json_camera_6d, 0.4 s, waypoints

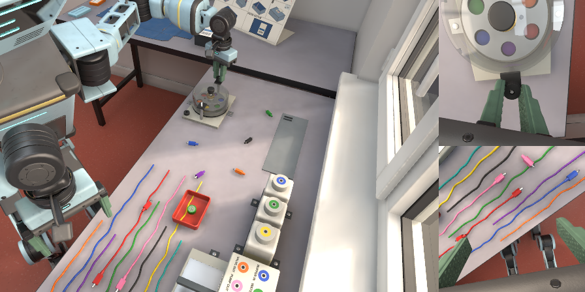R -268 156 563, -6 68 73, -74 46 -49, 110. L -1 -262 1121, -6 68 73, -76 -51 41, 19. Base. Camera 732, 6 -68 -73
{"right": {"position": [-0.268, 0.156, 0.563], "rotation": [0.670, 0.568, -0.478, -0.740, 0.461, -0.490], "gripper": 0.110}, "left": {"position": [-0.001, -0.262, 1.121], "rotation": [-0.651, 0.528, -0.545, -0.757, -0.508, 0.412], "gripper": 0.019}, "base": [0.000, 0.000, 0.000]}

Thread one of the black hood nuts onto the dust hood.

{"right": {"position": [-0.268, 0.156, 0.563], "rotation": [0.670, 0.568, -0.478, -0.740, 0.460, -0.490], "gripper": 0.110}, "left": {"position": [0.000, -0.261, 1.122], "rotation": [-0.996, -0.089, 0.007, 0.070, -0.725, 0.685], "gripper": 0.000}, "base": [0.000, 0.000, 0.000]}
